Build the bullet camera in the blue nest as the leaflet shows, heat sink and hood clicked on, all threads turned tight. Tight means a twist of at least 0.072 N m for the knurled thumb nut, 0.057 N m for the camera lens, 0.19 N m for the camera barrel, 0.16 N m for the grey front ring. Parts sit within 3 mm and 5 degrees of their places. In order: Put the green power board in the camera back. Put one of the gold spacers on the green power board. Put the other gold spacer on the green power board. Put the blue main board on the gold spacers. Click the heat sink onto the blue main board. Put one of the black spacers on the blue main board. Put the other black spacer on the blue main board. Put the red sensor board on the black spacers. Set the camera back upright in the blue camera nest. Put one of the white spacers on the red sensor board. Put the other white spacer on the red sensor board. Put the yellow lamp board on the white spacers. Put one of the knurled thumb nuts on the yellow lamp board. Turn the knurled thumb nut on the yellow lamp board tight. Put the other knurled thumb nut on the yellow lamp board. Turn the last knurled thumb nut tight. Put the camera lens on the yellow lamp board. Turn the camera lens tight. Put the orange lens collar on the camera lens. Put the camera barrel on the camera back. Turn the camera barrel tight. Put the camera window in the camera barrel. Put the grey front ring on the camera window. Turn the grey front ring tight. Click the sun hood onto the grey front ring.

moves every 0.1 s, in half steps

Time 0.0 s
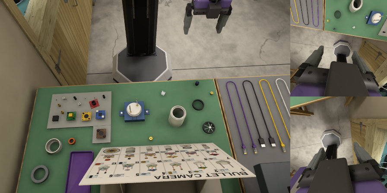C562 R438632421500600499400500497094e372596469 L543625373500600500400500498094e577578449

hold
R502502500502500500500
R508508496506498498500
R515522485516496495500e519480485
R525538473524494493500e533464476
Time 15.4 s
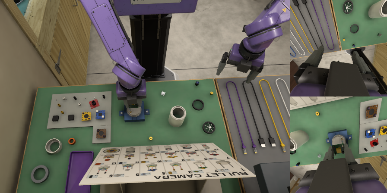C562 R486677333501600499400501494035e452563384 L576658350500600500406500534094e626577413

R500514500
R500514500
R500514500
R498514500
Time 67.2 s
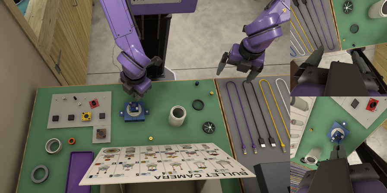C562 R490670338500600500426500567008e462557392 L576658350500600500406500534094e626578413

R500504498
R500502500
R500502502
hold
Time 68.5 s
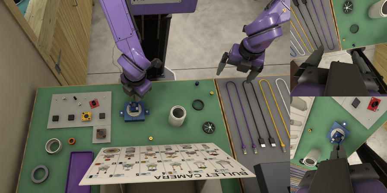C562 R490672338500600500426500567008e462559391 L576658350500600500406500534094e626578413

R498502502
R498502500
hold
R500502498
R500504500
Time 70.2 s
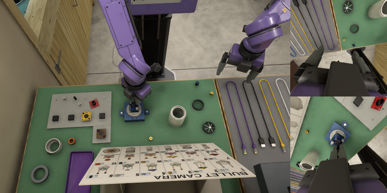C562 R490679338500600500426500567008e464562388 L576658350500600500406500534094e626578413

R500512500
hold
hold
hold
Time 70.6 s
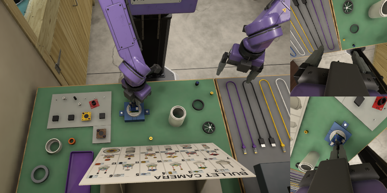C562 R490680338500600500426500567008e464562387 L576658350500600500406500534094e626578413

R498500500500500500508
hold
hold
R500500500
R500494502
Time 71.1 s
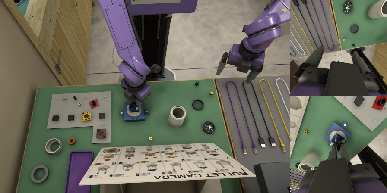C562 R490680338500600500426500567016e464562387 L576658350500600500406500534094e626578413

R500470502
R498446500500500500507
R492434500e473468529
R480442505
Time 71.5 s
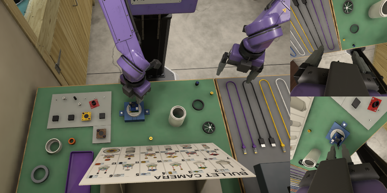C562 R489673338500600500426501567023e462559390 L576658350500600500406500534094e626578413

R450468511
R417494514
R383522520
R359538525502502500500
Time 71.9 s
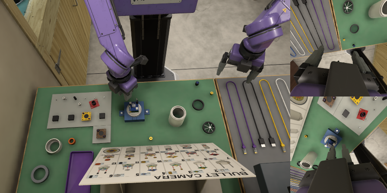C562 R476672340501600500426501567023e455555393 L576658350500600500406500534094e626578413

R347548528
R343552530
R341554530
R343554530500500502500e411518493
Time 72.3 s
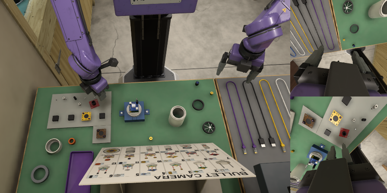C562 R451680344501600500426501567023e442556392 L576658350500600500406500534094e626578413

R347552530e412522495
R357548527e416524496
R381540524e432522500
R411530519e450518501
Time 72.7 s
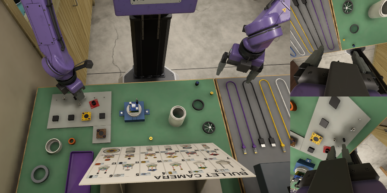C562 R429687349501600500426501567023e427560391 L576658350500600500406500534094e626578413

R446518511e472512499
Re490506499
hold
hold
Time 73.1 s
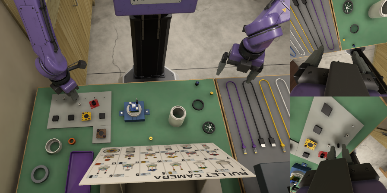C562 R424689350500600500426500567023e424561391 L576658350500600500406500534094e626578413

hold
R500502498
R500514498
R500528496
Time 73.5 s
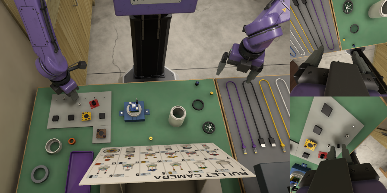C562 R424690349500600500426500567023e424562391 L576658350500600500406500534094e626578413

R500530496
R500524498
hold
hold
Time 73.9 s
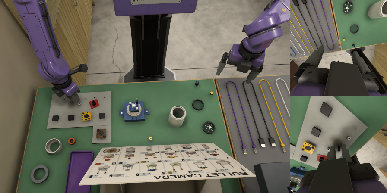C562 R424694349500600500426500567023e424564388 L576658350500600500406500534094e626578413

hold
R500500500498500502484
hold
hold
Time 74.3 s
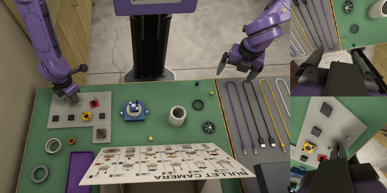C562 R424694349499600500426500567008e425564388 L576658350500600500406500534094e626578413

hold
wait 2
R500492502
R502482500
R510466497
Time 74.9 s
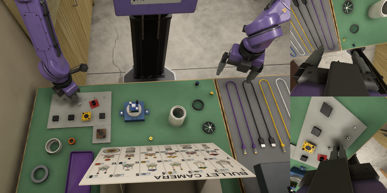C562 R424693349499600499426500567008e425564388 L576658350500600500406500534094e626578413

R524454493
R555448481
R587448471e545476510
R616450460e562480501
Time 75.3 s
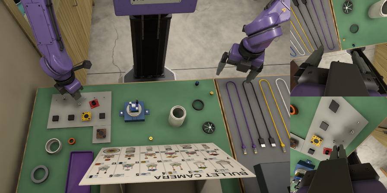C562 R429686347499600499426500567008e429559391 L576658350500600500406500534094e626578413

R636450453
R646448450
R652448450
R652446450
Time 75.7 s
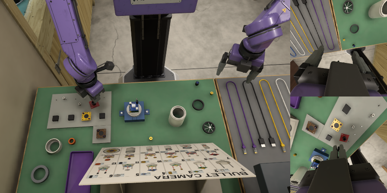C562 R453677339499600499426499567008e442557391 L576658350500600500406500534094e626577413

R650448452500498498500
R636452457
R616460464
R585476474
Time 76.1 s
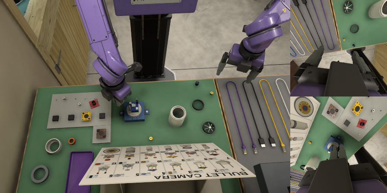C562 R475669332499600500426499567008e454558390 L576658350500600500406500534094e626577413

R555492481
R528500491500500500500
hold
hold
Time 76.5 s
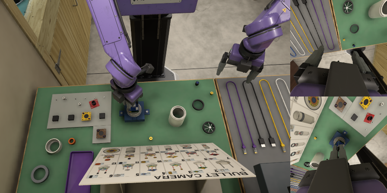C562 R483668329499600500426499567008e458559389 L576658350500600500406500534094e626578413

hold
R500502500
R498506500
R498510500500500498500
R498510500
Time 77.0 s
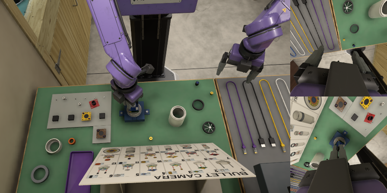C562 R483669329499600500426500567008e458560389 L576658350500600500406500534094e626578413

R498510500
hold
R500506500
hold
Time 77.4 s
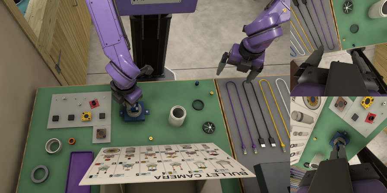C562 R482670329500600500426500567008e458560388 L576658350500600500406500534094e626578413

R502502500
R500502502
hold
R498502500
hold
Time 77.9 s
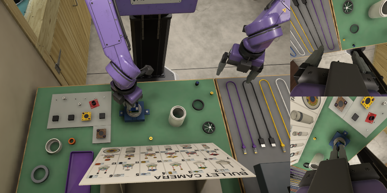C562 R482670329500600500426500567008e458560388 L576658350500600500406500534094e626578413

R498506498
R500510498
R502512498
R502508500
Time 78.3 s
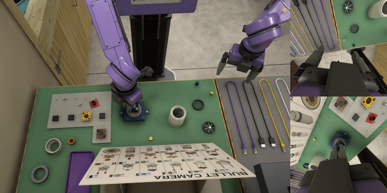C562 R482672329500600500426500567008e458561387 L576658350500600500406500534094e626578413

R502504502
R500502504
R498502502
hold
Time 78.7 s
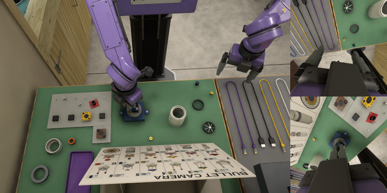C562 R482672329500600500426500567008e459561387 L576658350500600500406500534094e626578413

R498500498
R500502498
R500504498
R500508500
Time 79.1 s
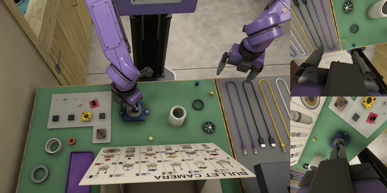C562 R482673329500600500426500567008e459561387 L576658350500600500406500534094e626578413

R500510500
R500512502e498506494
R500514502e498508494
R500514500e498508494
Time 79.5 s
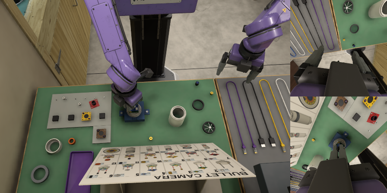C562 R482675329500600500426500567008e458562386 L576658350500600500406500534094e626578413

R500514500e500508494
R500512500e502506494
R500512500e502506494
R500512500e504506494
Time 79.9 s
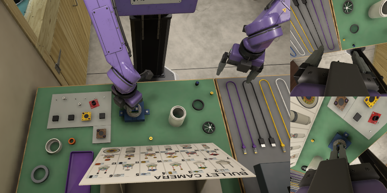C562 R482676329500600500426500567008e459563385 L576658350500600500406500534094e626578413

R500514500e502506494
R500514500
R500514500
R500512500
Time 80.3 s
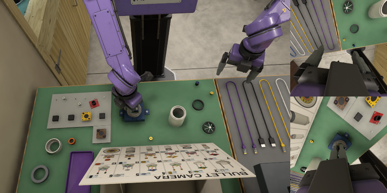C562 R482679329500600500426500567008e459564384 L576658350500600500406500534094e626578413

R500510500
hold
hold
hold
hold
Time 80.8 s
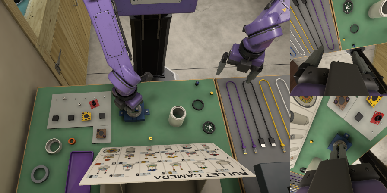C562 R482680329500600500426500567008e459565383 L576658350500600500406500534094e626578413

R500502500500500500508
hold
hold
hold
R500494500
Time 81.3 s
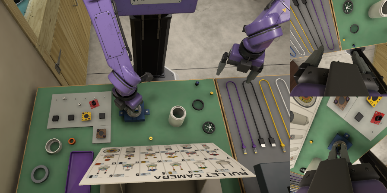C562 R482680329500600500426500567016e459565383 L576658350500600500406500534094e626578413

R500474502
R498452502500498500534
R490440505500494500500
R480442507500486500500
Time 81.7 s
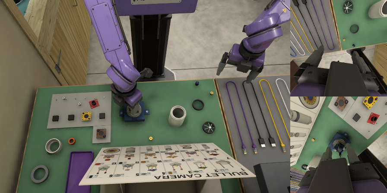C562 R482674329500600499425500566049e458562386 L576658350500600500406500534094e626578413

R459460516500466500500
R437482523500446500500
R413514531500426500500
R400540537500414500500
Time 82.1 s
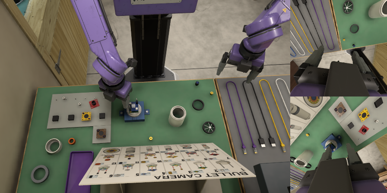C562 R472671333500600499408500540050e449558389 L576658350500600500406500534094e626578413

R390562542502408502500e393518492
R388572544502406502500e393528490
R392574542502408502500
R400570537500414500500
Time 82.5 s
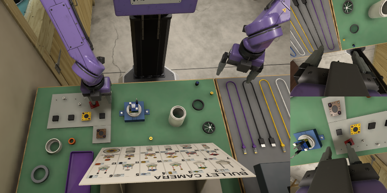C562 R456681339500600500400500496050e432562388 L576658350500600500406500534094e626578413

R420558532500430500500
R439542525500448500500
R465524514500470502500
hold
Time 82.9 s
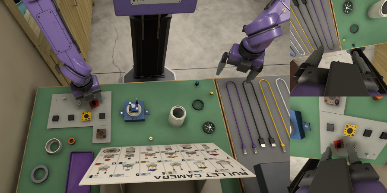C562 R444689343500600500408500462050e422566388 L576658350500600500406500534094e626578413

hold
hold
R500500500500500500500
hold
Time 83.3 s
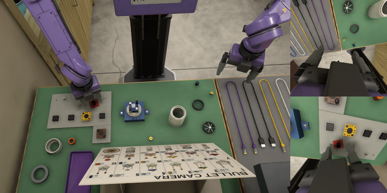C562 R444689343500600500408500461050e422566387 L576658350500600500406500534094e626578413

hold
R500508500
R500520500
R500532502
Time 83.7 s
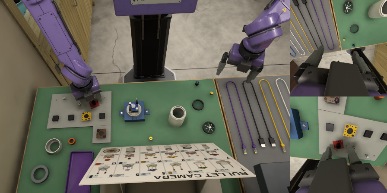C562 R444691343500600500408500461050e422567387 L576658350500600500406500534094e626578413

R500540502
R500538502500500498500
R500528500
R500516500
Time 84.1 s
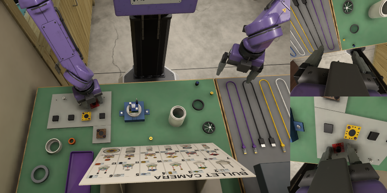C562 R444696344500600500408500461050e423570383 L576658350500600500406500534094e626578413

R500508500500500500500
R500504500
hold
hold
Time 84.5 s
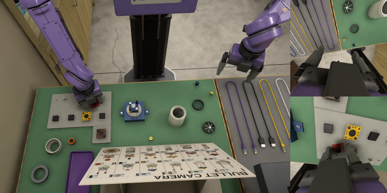C562 R444697344500600500408500461050e423570383 L576658350500600500406500534094e626578413

R500504500500500500483
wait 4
R500504500500500500497
hold
hold
R500494500
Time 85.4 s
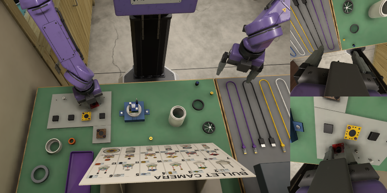C562 R444697344500600500408500461035e423570383 L576658350500600500406500534094e626578413

R502484500
R508464498500502500500
R522446495500506500500
R549432487500512500500e513468521
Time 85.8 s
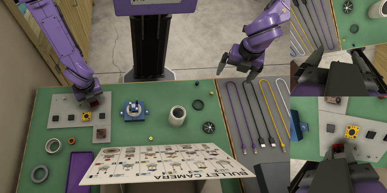C562 R446691343500600500407500462035e423568385 L576658350500600500406500534094e626578413

R579426482500518500500
R607420474500524500500
R621418472500528500500
R627418471500530500500
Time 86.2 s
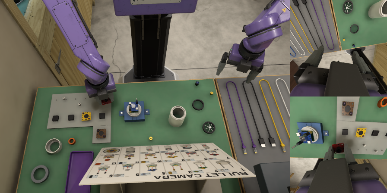C562 R462678339500600500403500475035e431562387 L576658350500600500406500534094e626578413

R625424473500530500500
R617444474500528498500
R605468476500524498500
R581494482502518498500
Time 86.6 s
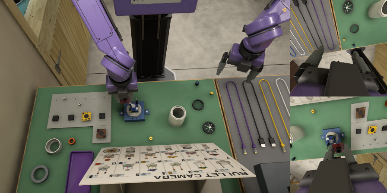C562 R481669335500600500400500490035e444559388 L576658350500600500406500534094e626578413

R555508487500512500500
R530512494
hold
hold
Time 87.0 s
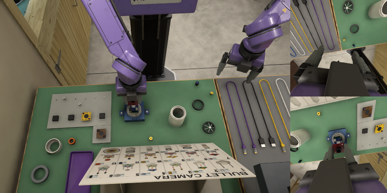C562 R486671334499600500400499494035e450561386 L576658350500600500406500534094e626578413

R500500500500500498500
hold
hold
hold
R500502500
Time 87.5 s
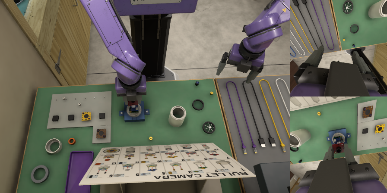C562 R486671334500600500400500494035e450561386 L576658350500600500406500534094e626578413

R500506498
R500510496500502500500
R498510496
R498510498
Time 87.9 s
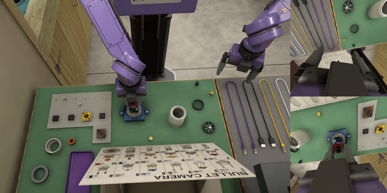C562 R486672333500600500400500495035e450562385 L576658350500600500406500534094e626578413

R500508500
R500510500
R500512500
R500514498
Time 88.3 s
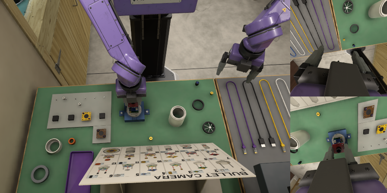C562 R486673333500600500400500495035e450562384 L576658350500600500406500534094e626578413

R502508500e498506496
R500504502e496502498
Re496500498
R498502502
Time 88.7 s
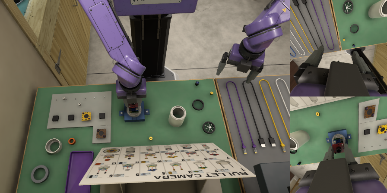C562 R486675333500600500400500495035e450563384 L576658350500600500406500534094e626578413

R498502500
R498502498
hold
R500502498
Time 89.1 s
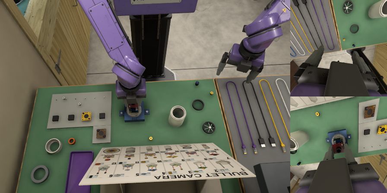C562 R486675333500600500400500495035e450563384 L576658350500600500406500534094e626577413

R500506500
R500510500
R500510500
R500512500
